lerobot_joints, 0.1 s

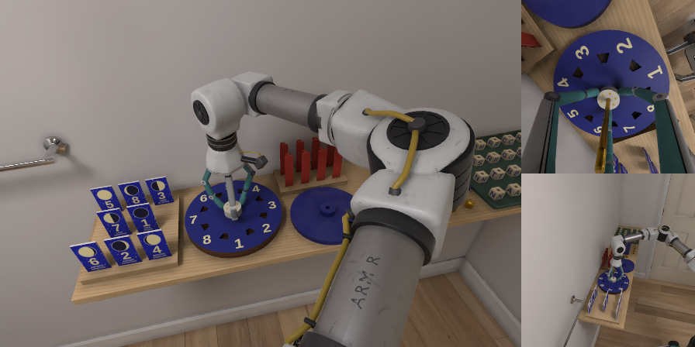R joints 124 52 -119 82 -76 78 90, 651 -307 42, 8 1 -100, -43 90 -3, 42, tips 0 -27 199, 24 14 199, -24 14 199. Torso joints 214. Base. Camera 101 -262 592, 75 -17 -64, -27 -96 -7
{"j1.pos": 124.3, "j2.pos": 51.6, "j3.pos": -119.0, "j4.pos": 81.5, "j5.pos": -76.0, "j6.pos": 78.4, "j7.pos": 90.1, "grip.pos": 24, "thumb_x.pos": 0.0, "thumb_y.pos": -26.6, "thumb_z.pos": 198.9, "index_x.pos": 23.8, "index_y.pos": 14.3, "index_z.pos": 199.5, "middle_x.pos": -23.9, "middle_y.pos": 14.4, "middle_z.pos": 199.4, "t1.pos": 214.4, "forward.pos": 0.0, "left.pos": 0.0, "turn_left.pos": 0.0}

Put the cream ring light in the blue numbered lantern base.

{"j1.pos": 124.4, "j2.pos": 51.6, "j3.pos": -119.0, "j4.pos": 81.5, "j5.pos": -76.0, "j6.pos": 78.4, "j7.pos": 90.1, "grip.pos": 27, "thumb_x.pos": 0.0, "thumb_y.pos": -31.0, "thumb_z.pos": 198.9, "index_x.pos": 27.8, "index_y.pos": 16.3, "index_z.pos": 199.5, "middle_x.pos": -27.4, "middle_y.pos": 16.4, "middle_z.pos": 199.4, "t1.pos": 214.3, "forward.pos": 0.0, "left.pos": 0.2, "turn_left.pos": 0.0}
